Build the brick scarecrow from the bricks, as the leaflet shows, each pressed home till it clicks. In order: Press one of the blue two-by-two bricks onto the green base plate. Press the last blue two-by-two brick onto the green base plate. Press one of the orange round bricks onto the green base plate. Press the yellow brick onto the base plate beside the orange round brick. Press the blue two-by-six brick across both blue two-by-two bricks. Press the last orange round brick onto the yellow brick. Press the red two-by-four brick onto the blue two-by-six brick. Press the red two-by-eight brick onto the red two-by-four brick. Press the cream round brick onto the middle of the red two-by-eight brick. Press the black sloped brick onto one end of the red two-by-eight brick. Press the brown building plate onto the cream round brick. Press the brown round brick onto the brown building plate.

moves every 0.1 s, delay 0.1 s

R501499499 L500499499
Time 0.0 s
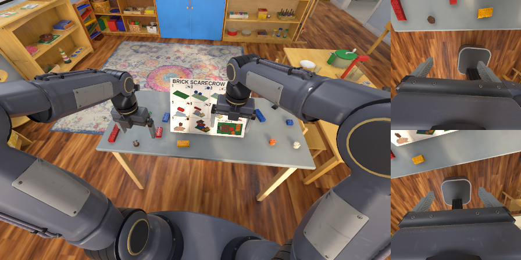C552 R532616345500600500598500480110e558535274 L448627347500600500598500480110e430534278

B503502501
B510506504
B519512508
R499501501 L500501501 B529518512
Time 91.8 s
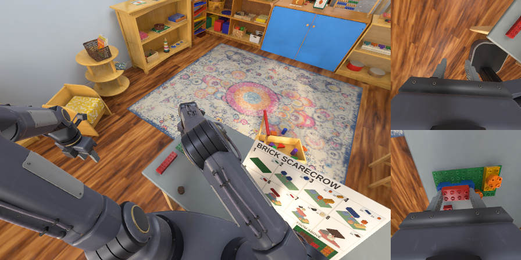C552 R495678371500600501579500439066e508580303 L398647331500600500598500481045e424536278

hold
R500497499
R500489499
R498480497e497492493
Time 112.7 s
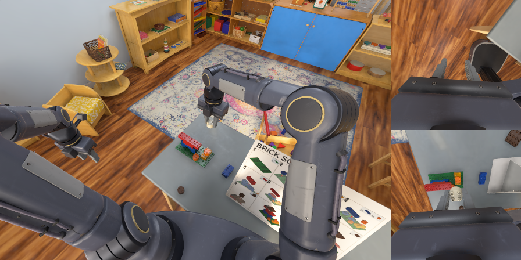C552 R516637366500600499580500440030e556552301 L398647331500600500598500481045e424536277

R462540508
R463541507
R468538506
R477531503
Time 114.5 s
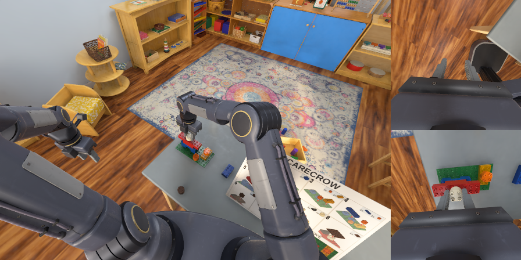C552 R495666370500600500580500439030e537572314 L398647330500600500598500481045e424536277

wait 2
R501502499
R501504500
R502504500
R501502499
R501505498
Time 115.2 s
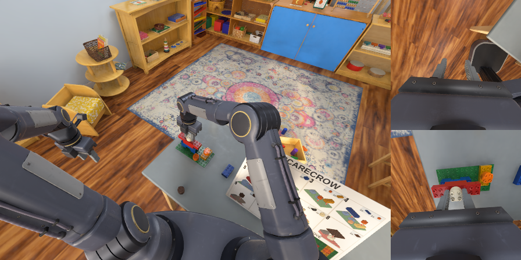C552 R495667371500600500580500439030e537573314 L398647330500600500598500481045e424536277

R501509498
R501510497
hold
hold
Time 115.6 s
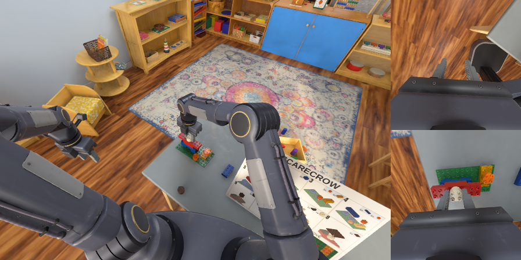C552 R495668371500600501580500439030e537573315 L398647331500600500598500481045e424536278

R501503498
R501499498499500500511
hold
R501499499500500500500
hold
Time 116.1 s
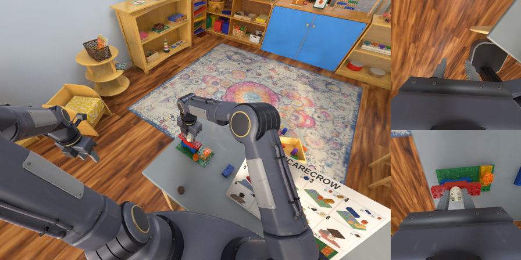C552 R495668371500600500580500439037e537573314 L398647331500600500598500481045e424536277

R500497499
R500488498e504497500
R503479498
R516475497500498500500
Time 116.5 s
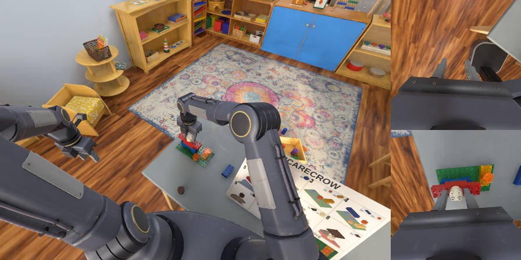C552 R495667370500600500580500440041e537573314 L398647330500600500598500481045e424536277

R531477495500496500504
R545482493500496500500
R552488491500495500500
R555491491500495500500
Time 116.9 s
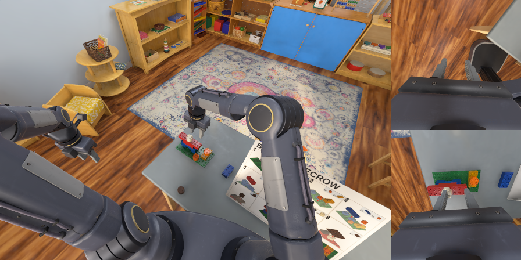C552 R506658369500600500582500443041e547564311 L398647330500600500598500481045e424536277

R557491491500495500500
R555492491500495500500
R557492491500495500500
R556492491500495500500
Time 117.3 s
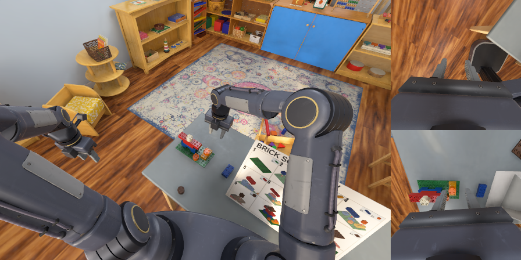C552 R529654366500600501586500449045e562557305 L398647331500600500598500481045e424536278

R556491491499495500500
R556492490499495499500
R556492490500495499500e532495483
R555493489500495500500e531496482
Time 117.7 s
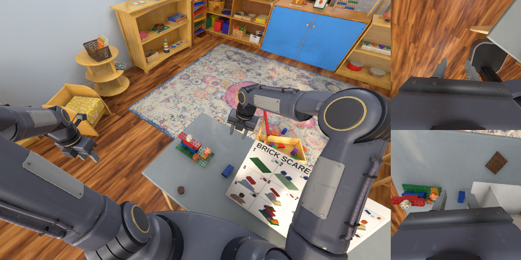C552 R553651362500600500590500456045e575553298 L398647331500600500598500481045e424536278

R556492488500495500500
R555493485500495500500
R554494484500495500500
R555495483500495500500
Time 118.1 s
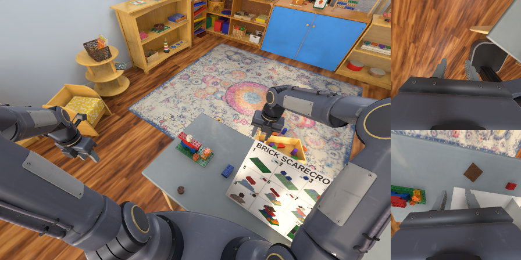C552 R575648357500600500593500463045e587551290 L398647331500600500598500481045e424536278

R553496481500495500500
R552496478500495499500
R551497476500495499500
R549498474500495500500
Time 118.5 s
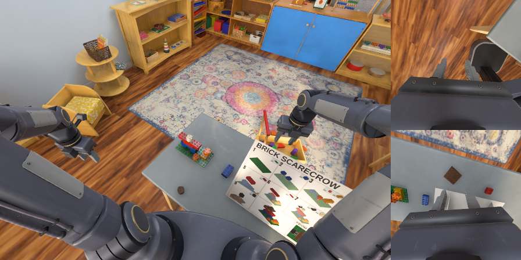C552 R598646349500600500595500470045e595549281 L398647331500600500598500481045e424536278

R548499472500495500500
R547500468500495500500
R546501466500495500500
R542503464500495500500
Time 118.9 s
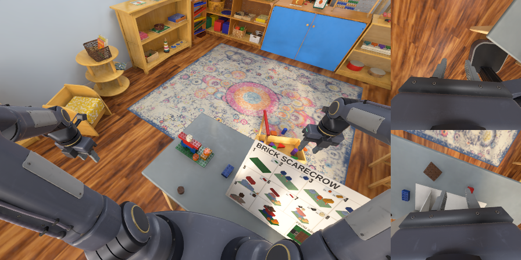C552 R619646337500600500597500477045e601548271 L398647331500600500598500481045e424536278

R541504462500495499500
R540506460500495499500
R539507461500495500500
R541509460500495500500
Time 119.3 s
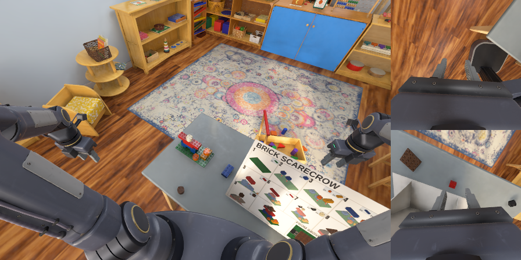C552 R636648322500600500599500484045e605548263 L398647331500600500598500481045e424536278

R541510462500495500500
R540511463500495500500e515510487
R540513464500495499500
R541515463500495499500
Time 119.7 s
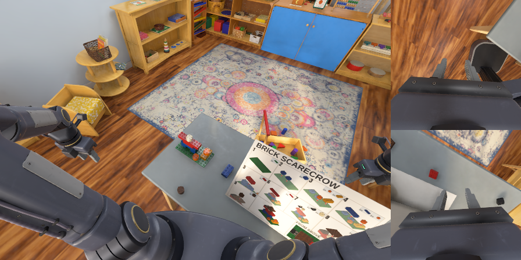C552 R653652306499600501600501492045e610550257 L398647331500600500598500481045e424536278

R541516465500495500500
R541517466500495500500
R541518467500495499500
R541519467500495499500
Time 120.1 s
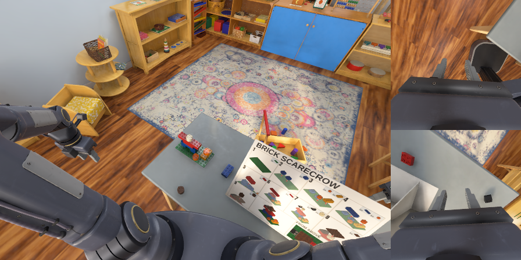C552 R670659292499600500600501499045e618557254 L398646331500600500598500481045e424536278

R541520467500495499500
R540521467500495500500
R540521468500495500500
R540522469500495499500
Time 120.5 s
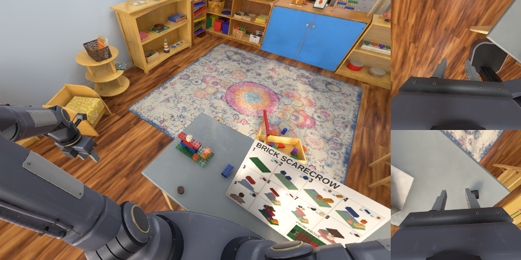C552 R688668278499600500600500507045e627569250 L398646331500600500598500481045e424536278

R537522471500496499500
R527521478
R515519487500499499500
R507516494
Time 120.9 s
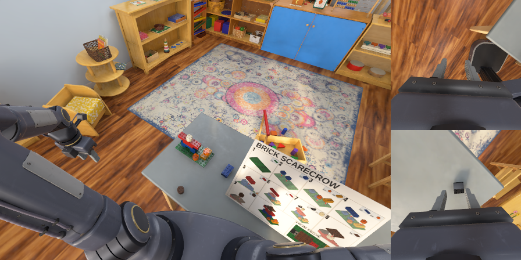C552 R702678266499600500599501512045e634585247 L398646331500600500598500481045e423536278

R502512498
R500506500
hold
hold
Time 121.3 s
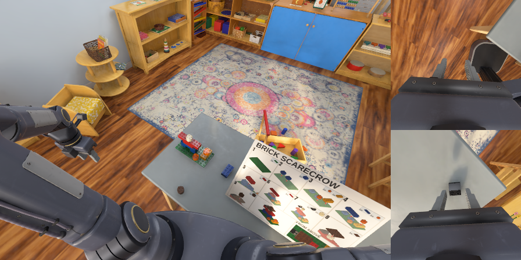C552 R704683265500600500599500513045e636590247 L398646331500600500598500481045e423536278

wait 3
R499499500
R498499500
hold
hold
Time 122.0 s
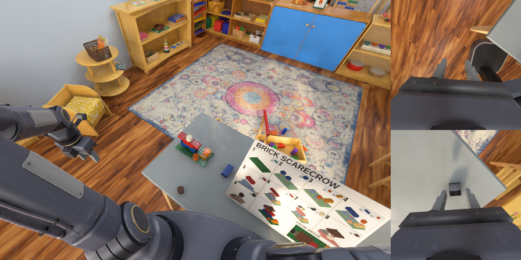C552 R704683265500600500599500513045e636590247 L398646331500600500598500481045e423536278

hold
R498507500
R497515500
R497516500
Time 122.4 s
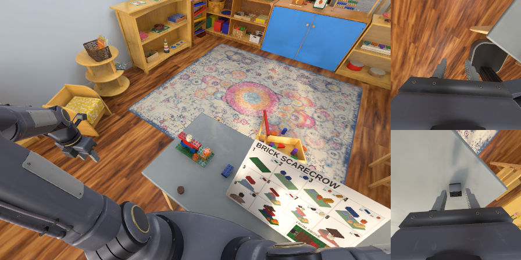C552 R704685265500600500599500513045e636590247 L398646331500600500598500481045e424536278

R499510499
R500505499
hold
R499499500
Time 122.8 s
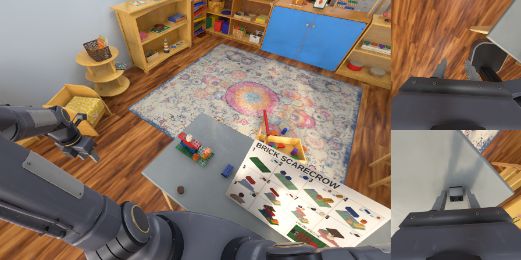C552 R704690265500600500599500513045e637594248 L398646331500600500598500481045e423536278

R499499500500500500471
hold
hold
hold
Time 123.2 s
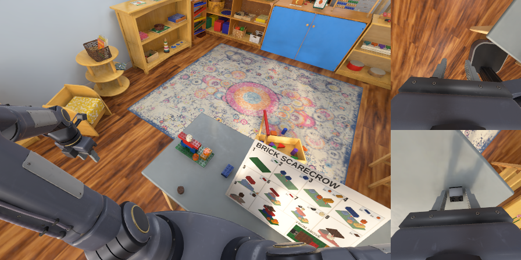C552 R704690266500600500599500513039e637594248 L398646331500600500598500481045e423536278

hold
hold
R499497499
R499491499
R498483501
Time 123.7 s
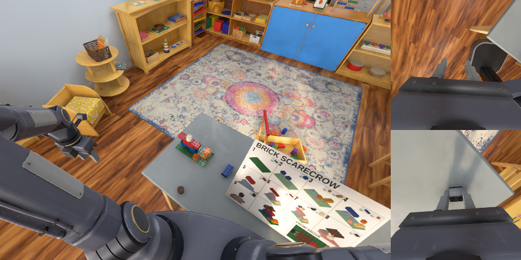C552 R704689265500600500599500513031e637593248 L398646331500600500598500481045e423536278

R489476510500499500500
R477475520500497500500
R467480528500496500500
R461486534500495501500
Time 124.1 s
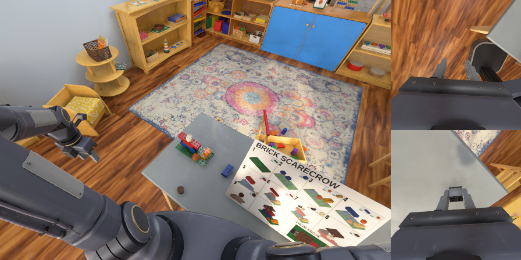C552 R699681270500600500599500514031e634584249 L398646331500600500598500481045e423536278

R459489538500495501500
R459490538500495500500e485475511
R459490537500495500500
R459490537500495500500
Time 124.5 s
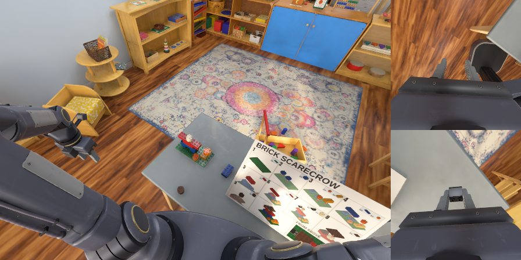C552 R683676285500600500598500521031e628572254 L398646331500600500598500481045e424536278

R459490537500495500500
R458490537500495501500
R459490536500495501500
R460490536501495500500
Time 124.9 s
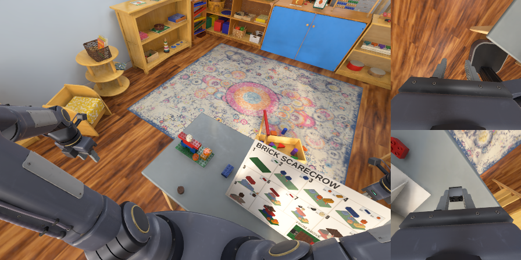C552 R666672301500600500596500529031e621564260 L398646331500600500598500481045e424536278

R459490537501495500500
R459490536500495500500
R458490536500495500500
R458490535500495500500
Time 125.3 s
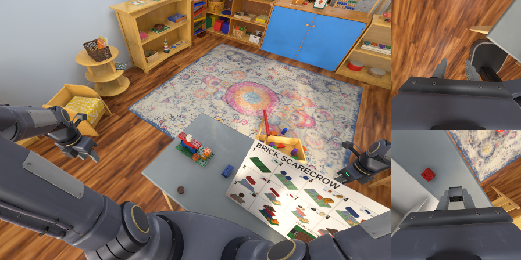C552 R649668317500600500593500536031e616559267 L398646331500600500598500481045e424536278

R457490535500495501500
R457490534500495501500
R456490534500495500500
R455490533500495500500
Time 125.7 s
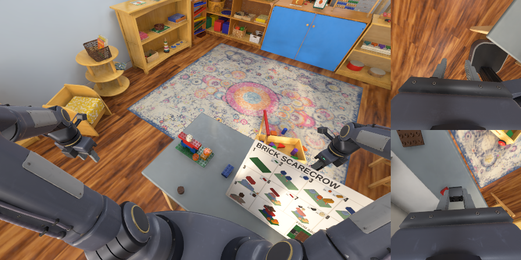C552 R631665332500600500591500542031e610557274 L398646331500600500598500481045e424536278

R454490532501495500500
R455491530501495500500
R453490530500495500500e487503520
R452490529500495501500
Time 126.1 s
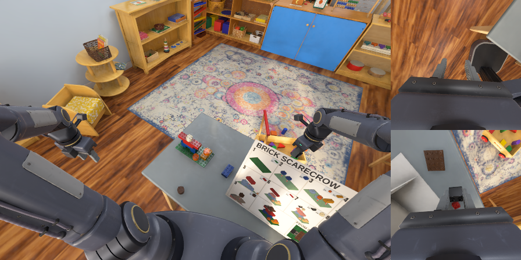C552 R612661346500600500587500549031e603556282 L398647331500600500598500481045e424536278

R453491526500496501500
R450491526500495500500
R449490525500495500500
R450491522501495500500
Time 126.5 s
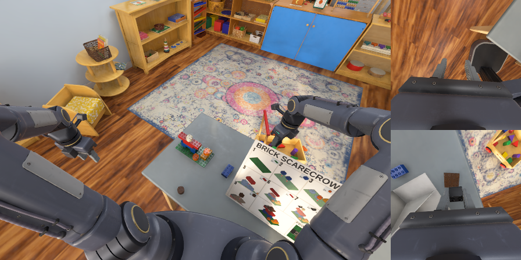C552 R592657358500600500584500555031e597558291 L398647331500600500598500481045e424536278

R449491520501495500500
R449492518500495500500
R447494517500495501500
R446495516500495501500
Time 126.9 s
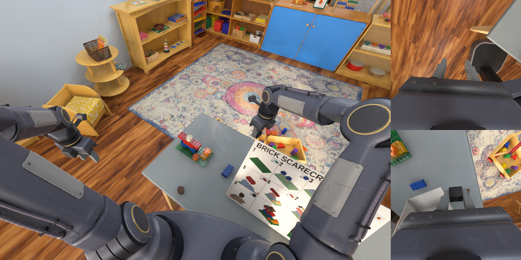C552 R570654367500600500579500561031e587559299 L398647331500600500598500481045e424536278

R446496514501495500500
R446498512501495500500
R444499510500495500500
R445501508500495500500
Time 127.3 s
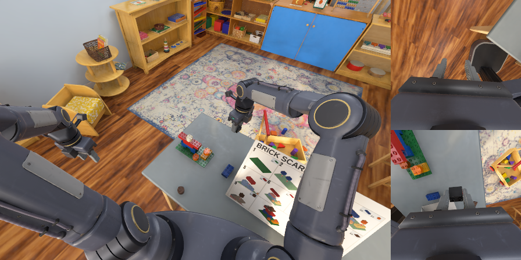C552 R544652374500600500574500567031e571563309 L398647330500600500598500481045e424536278

R445502506501495500500
R445503504501495500500
R445504503500495501500
R446506501500495501500
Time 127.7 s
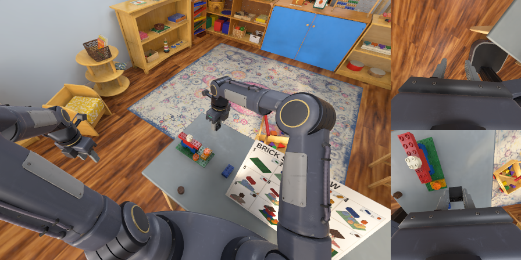C552 R524653377500600500570499572031e560567313 L398647330500600500598500481045e424536277

R444507500500495500500
R445507500501495500500
R447509500501495500500
R454511500500496501500
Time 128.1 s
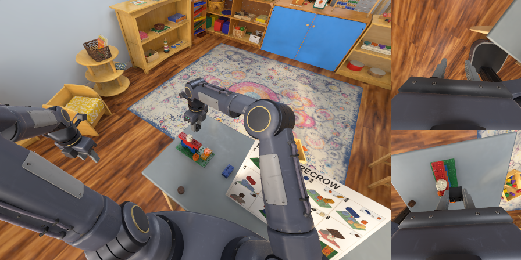C552 R500656378500600500564500577031e544575316 L398647330500600500598500481045e424536277

R467515499500497501500
R482517499
R494514499
R499511499
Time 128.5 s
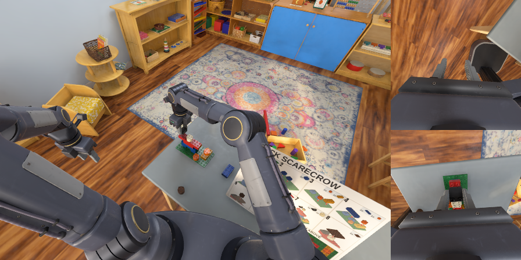C552 R486663378500600500561500579031e533584318 L398647330500600500598500481045e425536277

R501508499
R501504500
R501501499
R501500499
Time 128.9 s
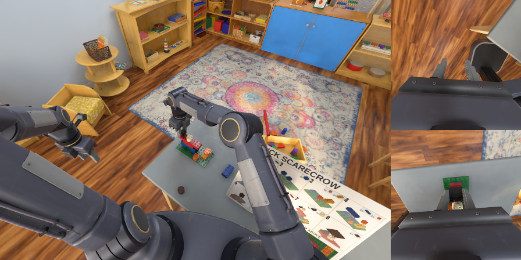C552 R485666378500600500561500579031e532586318 L398647330500600500598500481045e424536277

hold
hold
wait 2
R501499498
R502499497
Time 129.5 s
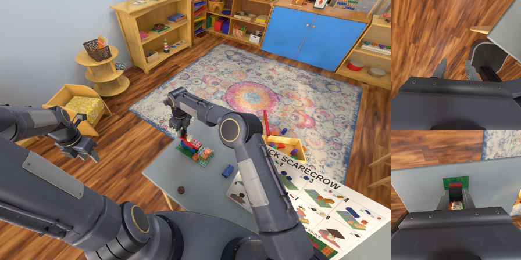C552 R485667378500600500561500579031e532586318 L398647330500600500598500481045e424536277

Re502503502
R501499499
hold
hold
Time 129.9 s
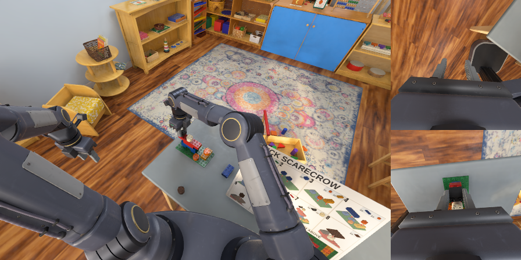C552 R485667378500600500561500579031e533585319 L398647330500600500598500481045e424536277

R500502499
R500504499
R501504499
R501502499
R501506498
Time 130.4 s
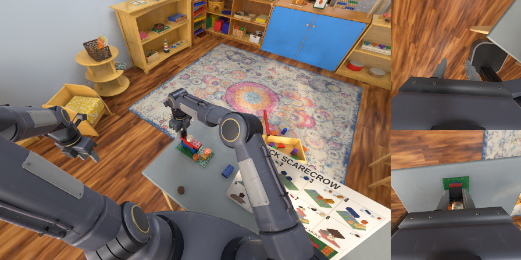C552 R485668378500600500561500579031e533586319 L398647330500600500598500481045e424536277

R502510498
R502511498
hold
hold
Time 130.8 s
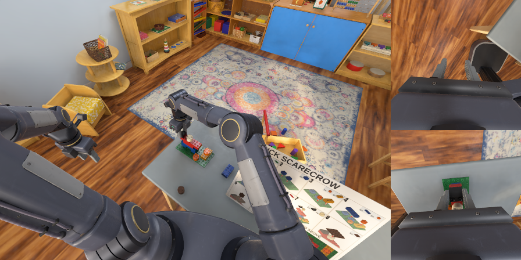C552 R485669378499600501561500579031e533587319 L398647331500600500598500481045e424536278

R501504498
R501500498500500499511
R501499499
R501499499500500500500
hold
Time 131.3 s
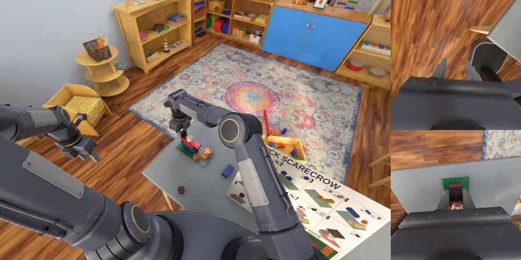C552 R485669378500600500561500579031e532587319 L398647331500600500598500481045e424536277

hold
hold
R500497498
R500488498
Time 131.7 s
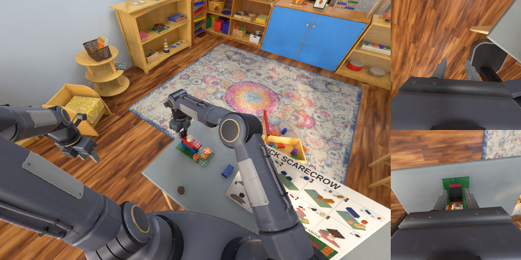C552 R485669378500600500561500579042e532587319 L398647330500600500598500481045e424536277

R502479499
R513474501500502500500
R527474502500504500536
R543485504500506500500
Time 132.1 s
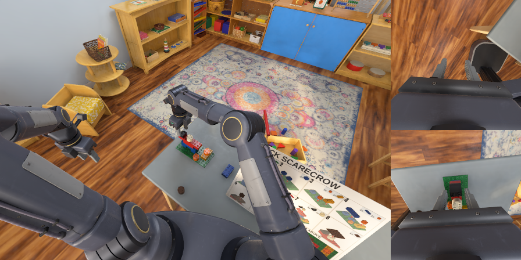C552 R487662378500600500562500579042e534583318 L398647330500600500598500481045e424536277

R551499504500506500500e537489502
R556507505500506500500
R556509505500507500500
R556509504500507500500
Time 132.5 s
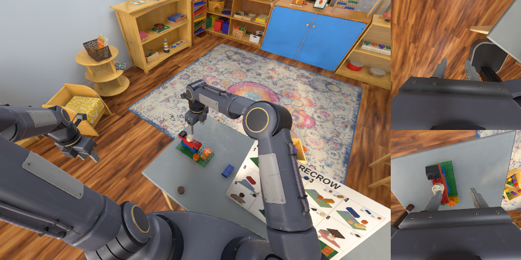C552 R507660380500600501568500573077e549576318 L398646330500600500598500481045e424536277

R555509503500506500500
R556509500500506500500
R555509495500506500500
R555510490500507500500
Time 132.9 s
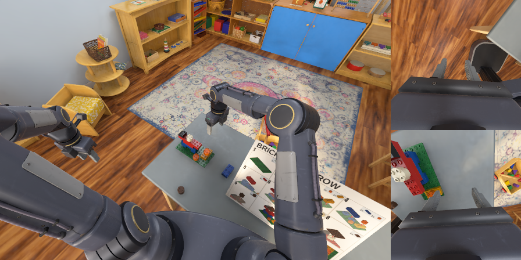C552 R530664382500600500575500566078e563574317 L398646330500600500598500481045e424536277

R555510486500507500500
R553509482500506500500
R551509478500506500500
R550509474500506500500
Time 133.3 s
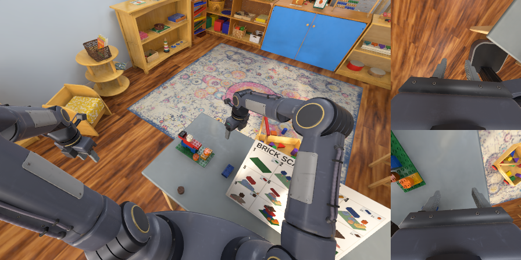C552 R553668376500600500581500559078e576570312 L398646330500600500598500481045e424536277

R548509471500506500500
R548509469500507500500
R547510469500507500500e528494481
R545510470500506500500e527496482
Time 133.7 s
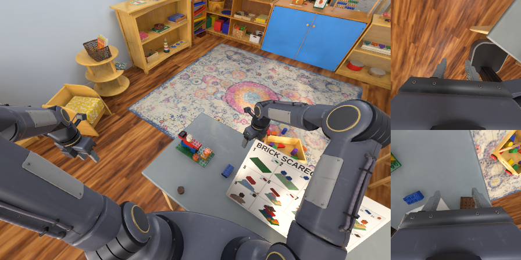C552 R573672365500600501586500551078e588566304 L398646330500600500598500481045e424536277

R542511471499506500500e523498484
R531513479499504500500
R520516486500503500500
R509515493
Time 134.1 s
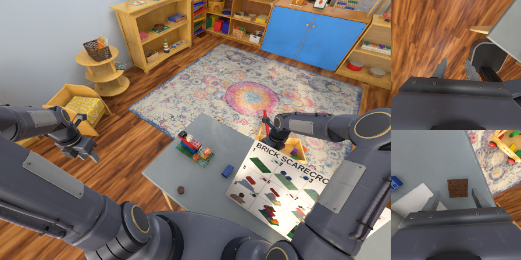C552 R590678354499600500590500544078e598565297 L398647331500600500598500481045e424536278

R503513497
hold
R500502500
hold
